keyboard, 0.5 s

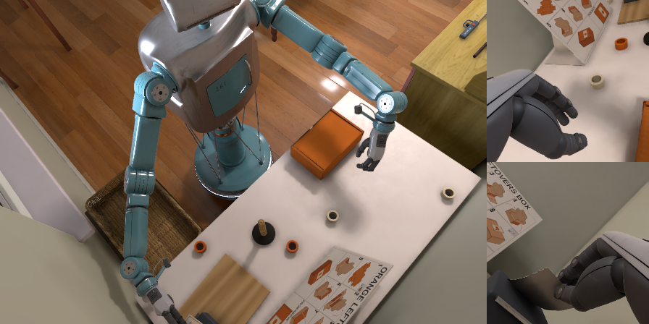R -294 1076 -7, 49 58 -65, 45 -81 -39, 0, tips 16 41 123, 23 50 126, 5 51 125. L 286 1082 503, -31 95 3, -4 -4 100, 24, tips 15 -27 124, 21 -66 126, 4 -66 125. Base. Camera 2021, -10 90 43, 99 11 0

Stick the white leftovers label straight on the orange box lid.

R> d16 r78 s15 L> x1
